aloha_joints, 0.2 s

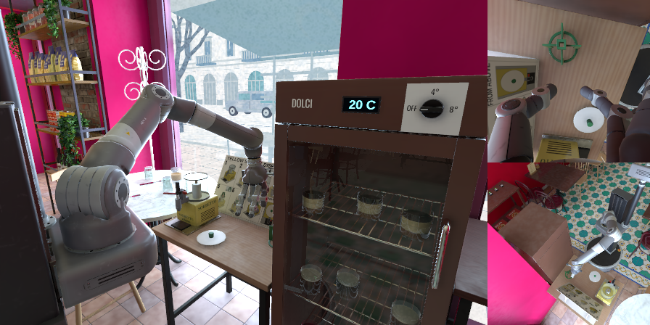R joints -50 60 -55 85 26 70 127, 677 138 166, 4 -13 -99, -93 -36 1, 40, tips 0 -33 176, 30 124 157, 0 31 178, -30 124 157. Torso joints 730. Base. Camera -32 -650 639, 60 76 -26, 78 -62 -1
[-0.868, 1.044, -0.959, 1.479, 0.450, 1.215, 2.224, 0.27, 0.000, -0.033, 0.176, 0.030, 0.124, 0.157, 0.000, 0.031, 0.178, -0.030, 0.124, 0.157, 0.730, 0.000, 0.000, 0.000]

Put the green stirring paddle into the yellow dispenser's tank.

[-0.818, 1.136, -0.979, 1.394, 0.414, 1.199, 2.240, 0.27, 0.000, -0.033, 0.176, 0.030, 0.124, 0.157, 0.000, 0.031, 0.178, -0.030, 0.124, 0.157, 0.730, 0.000, 0.000, 0.000]
